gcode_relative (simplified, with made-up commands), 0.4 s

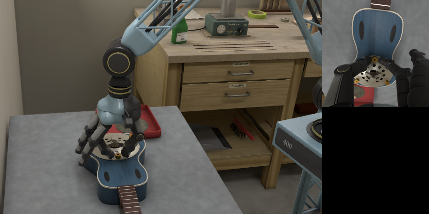R 612 -245 85, 1 1 -100, 98 -17 1, 18, tips 0 -22 175, 30 100 174, 0 19 178, -30 101 173. Camera 1017 730 780, -42 -78 -46, -89 45 7

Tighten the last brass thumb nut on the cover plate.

G91 G1 X-0.2 Y0.6 Z1.2 A-0.3 B-0.1 C41.4 S20.8
M100 (index) 0.0 19.6 -12.4
M100 (middle) 0.0 2.3 0.0
M100 (ring) 0.0 19.7 -13.2
